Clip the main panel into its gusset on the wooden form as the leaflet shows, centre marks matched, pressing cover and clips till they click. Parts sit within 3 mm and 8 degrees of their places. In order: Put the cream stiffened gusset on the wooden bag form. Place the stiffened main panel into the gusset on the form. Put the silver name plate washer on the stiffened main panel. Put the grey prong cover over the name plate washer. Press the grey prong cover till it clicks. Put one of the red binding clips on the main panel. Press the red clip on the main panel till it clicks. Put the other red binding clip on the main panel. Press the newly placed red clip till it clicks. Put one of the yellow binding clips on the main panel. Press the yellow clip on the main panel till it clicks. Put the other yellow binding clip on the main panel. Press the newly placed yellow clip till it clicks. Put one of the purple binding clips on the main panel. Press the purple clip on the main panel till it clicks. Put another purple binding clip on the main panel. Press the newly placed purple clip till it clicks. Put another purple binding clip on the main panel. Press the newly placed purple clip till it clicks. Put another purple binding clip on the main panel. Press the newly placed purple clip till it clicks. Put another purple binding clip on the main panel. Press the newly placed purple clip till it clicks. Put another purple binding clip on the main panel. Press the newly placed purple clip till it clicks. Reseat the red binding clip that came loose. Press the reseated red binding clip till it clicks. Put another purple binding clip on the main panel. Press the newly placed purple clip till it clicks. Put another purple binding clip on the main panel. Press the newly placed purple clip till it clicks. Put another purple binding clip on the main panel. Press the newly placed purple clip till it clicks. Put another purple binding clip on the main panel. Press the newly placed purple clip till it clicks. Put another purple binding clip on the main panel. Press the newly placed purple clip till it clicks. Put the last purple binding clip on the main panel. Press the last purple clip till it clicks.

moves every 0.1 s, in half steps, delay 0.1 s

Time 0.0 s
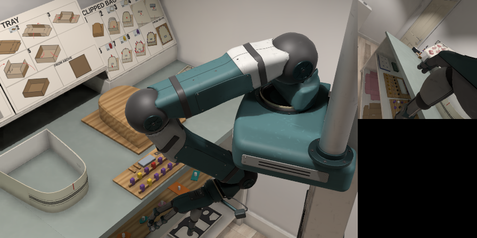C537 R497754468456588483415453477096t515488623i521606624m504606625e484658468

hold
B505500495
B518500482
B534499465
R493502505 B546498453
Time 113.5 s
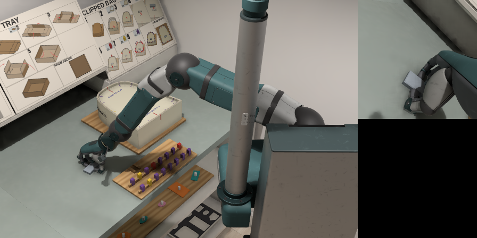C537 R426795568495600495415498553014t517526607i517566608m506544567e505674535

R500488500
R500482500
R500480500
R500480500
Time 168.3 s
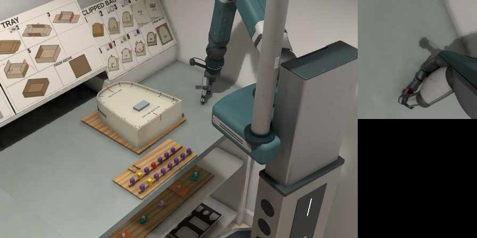C537 R529790672484587453511549586008t522515626i520536609m505540564e549648642

R500474500
R500482502
R500494500500500500500
R500500500
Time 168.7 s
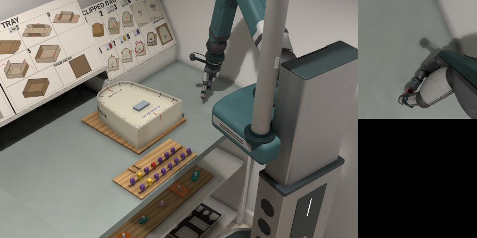C537 R529785672484587453511549587008t522515626i520536609m505540564e550644640

hold
R500498498
R491492493500494500500
R480480484500488500500
R462462471500478498500
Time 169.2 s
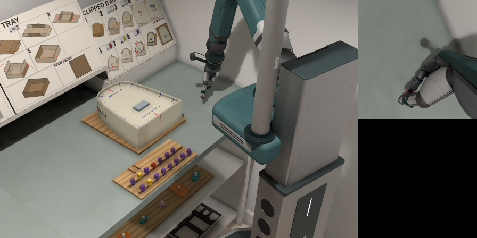C537 R528785671485587453510549587008t522515626i520536609m505540564e550644639

R446446457500468498500
R432432442502458498500
R421424436502452498500
R416426426499450496500
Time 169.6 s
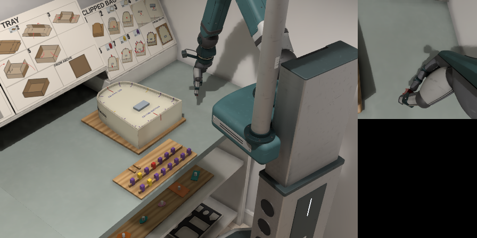C537 R518774663496587452492548587008t522515626i520536609m505540564e546636630

R413434419499450496500
R413450408499450496500
R414468400500448498500
R415488392500450498500
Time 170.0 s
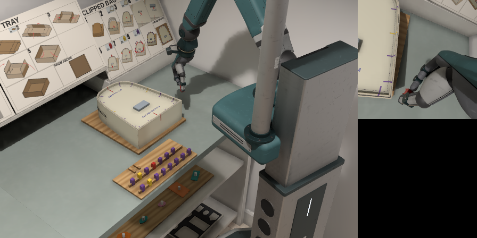C537 R502761647515588454462548579008t522515626i520536609m505540564e541627615

R419502390500452498500
R426510397500456498500
R438514409500462500500
R460520441500476500500
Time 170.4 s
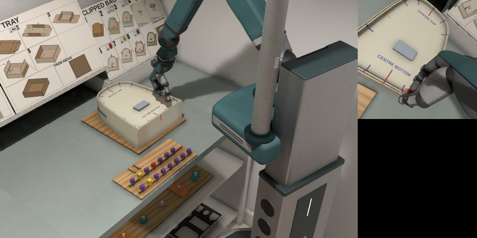C537 R487760627532587463438549562008t522515626i520536609m505540564e532627604

R480526468500490500500
R492520489
R497508496
hold
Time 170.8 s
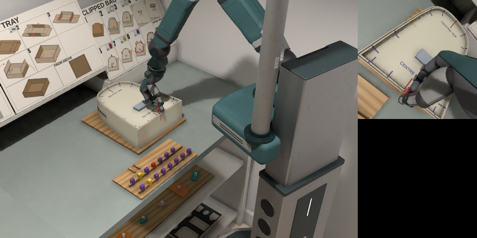C537 R481764619536587467432549555008t522515626i520536609m505540564e527630602

hold
R500504500500504500500
R502508500500506500500
R502512500500506500500
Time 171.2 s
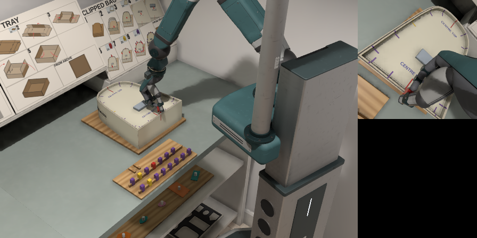C537 R481765619535587466432549555008t522515626i520536609m505540564e527630602

R502512500500506500500
R502510500
R502508500
R502506500
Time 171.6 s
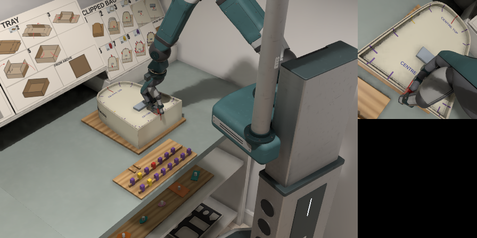C537 R482767619534587465434549558008t522515626i520536609m505540564e526631602

hold
hold
hold
Rt502490499i500502502
Rt504490499
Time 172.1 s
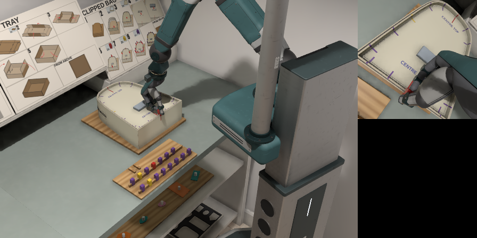C537 R482768618534587465434549558008t522515626i520536609m505540564e525632603

Rt504490499
Rt499493499i500501501
Rt496498500i500501501
Rt495502500
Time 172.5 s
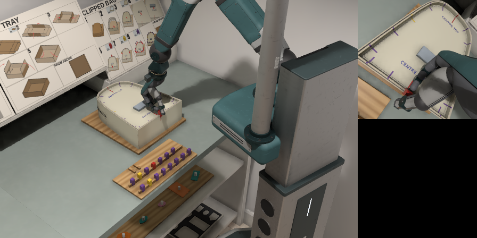C537 R482768618534587465434549558020t526504625i520538611m505540564e525632603

Ri500500501
Rt499503500i500500501
Ri500500501
Rt500502500i500501501
hold
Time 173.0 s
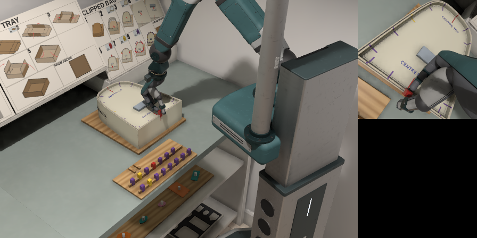C537 R482768618534587465434549558018t521506625i520539613m505540564e525632603

hold
R498486502t500501500
R498474500
R512468480497498494500
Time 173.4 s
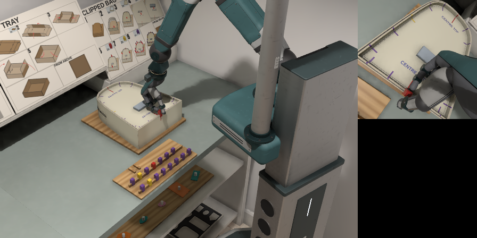C537 R482767619534587465434549558017t521508625i520540614m505540564e526631602

R529472456494494487500
R537484443492494483500
R535494445492494483500
R522508465494496489500
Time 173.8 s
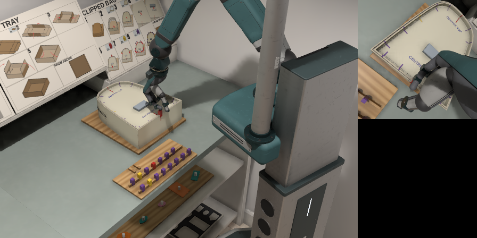C537 R485762613539584463436554555017t521508625i520540614m505540564e529627598

R508518485
R503522496
R502518500
R502516500
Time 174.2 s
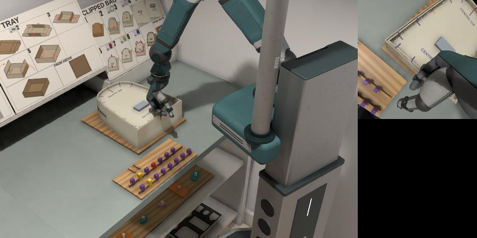C537 R490764606546580462438560551017t521508625i520540614m505540564e527628597

R502518500
R504522497m500502503
R504522497m500504506
Rm500504507
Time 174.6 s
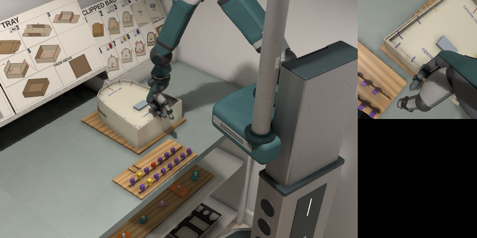C537 R489766607544581462438558552016t521508625i520540614m506538560e526629598

R506520497
hold
Rm499503507
hold
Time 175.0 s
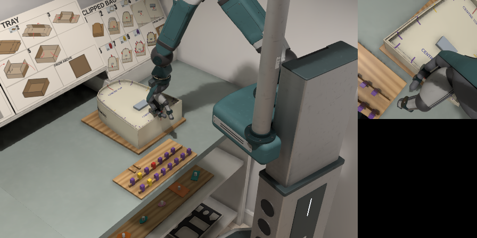C537 R489766607543582463437557552016t521508625i520540614m506538560e526629598

R505522495
R505524495
R505526495m501504507
R507528495
Rm501504507
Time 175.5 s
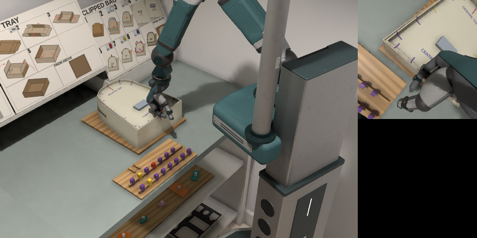C537 R489766607543582463436557552016t521508625i520540614m505537559e526629598

Rm501504507
Rm500504507
Rm499503507
R509522495t499499500m498500502
R509510493
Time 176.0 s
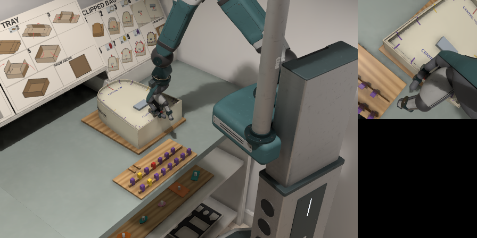C537 R489767607543583463436556552016t521508625i520540614m506537557e525630598

R507492491
R501470476
R490458455500500498500m501501502
R475474421501500504500m501501502
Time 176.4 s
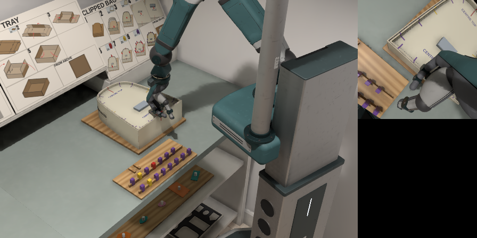C537 R489763604545581462438559552016t521507625i520540614m505538559e527628596

R466504394501500506500
R463542386501502508500m500501502
R464572396499502508500m500501502
R470584409499502508500m500501502
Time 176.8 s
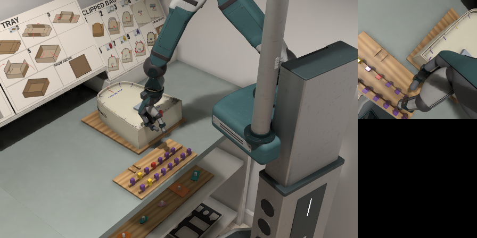C537 R483764586542583462436556552017t520507625i520540614m506539561e524628586

R476582423499502508500m500501502
R485564449499500508500
R493546475
R497524492
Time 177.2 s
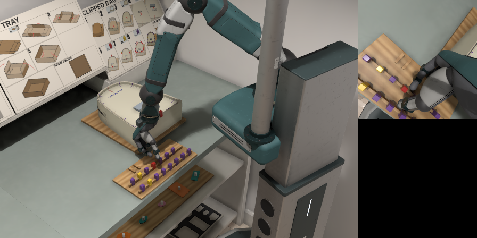C537 R478781570538584462433553552017t520507625i520540614m506540563e512639578

hold
hold
hold
R500512500500502500500
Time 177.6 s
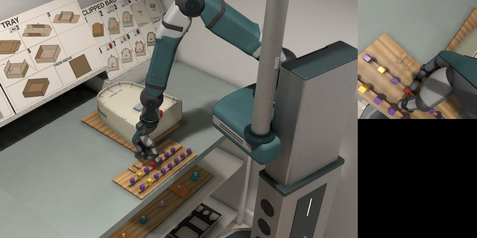C537 R477783569537585461433553552018t520507625i520540614m506540563e510641577

R502524500
R502530500
R500526500
R500516500
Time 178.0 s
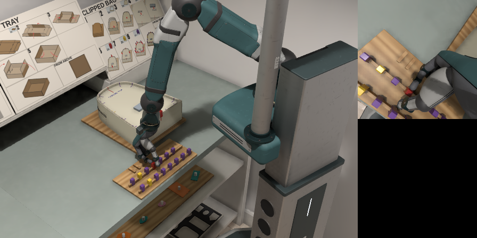C537 R478788569537584461433553552018t520507625i520540614m506540563e508644577

hold
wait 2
Rt500510500
hold
Rt500509500
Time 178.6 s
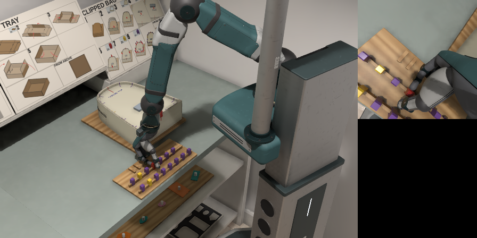C537 R478789569537584461433553552016t520509625i520540614m506540563e507646577

Rt500506500
Rt500507500
hold
Rt501505500i500498500
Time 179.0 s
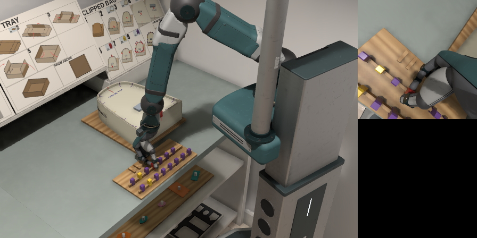C537 R478789569537584461433553552008t521517625i520540614m506540563e507645577

hold
Rt502504500i500497499
hold
hold
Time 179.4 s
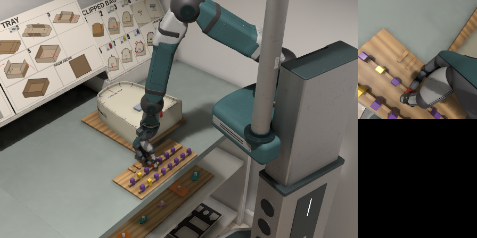C537 R477789569537584461433553552008t521517625i520540615m506540563e507645577

R502494500
R500484500
R500468502500498500500
R497456504502492500500
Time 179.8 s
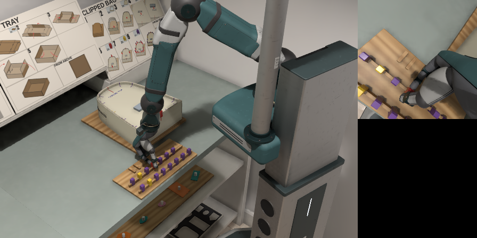C537 R478787569537584461433553552007t522518625i520540615m506540563e508644577

R486442514504470497500t497501500i500499499
R473430524505444495500i500500499
R462422533507424493500t497500499
R459422540507414491500t499500500
